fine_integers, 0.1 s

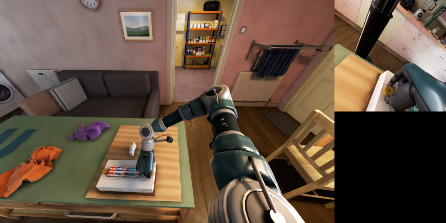R 365 -149 896, 0 0 -100, -69 73 0, 7, tips 10 31 124, 15 62 125, 6 45 62, -10 43 56, -22 42 51. Base. Camera 121 -58 1487, 61 -49 -63, -63 -78 0
36498,-14869,89609,11596,-29172,48,737,1028,3144,12390,1540,6230,12527,644,4533,6245,-1016,4297,5576,-2200,4195,5057,0,0,0

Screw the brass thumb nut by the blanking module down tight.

36479,-14966,89563,10453,-29636,148,0,2634,6689,10765,2128,3125,11023,637,4490,6282,-1029,4321,5563,-2119,4113,5120,-16,-9,-1
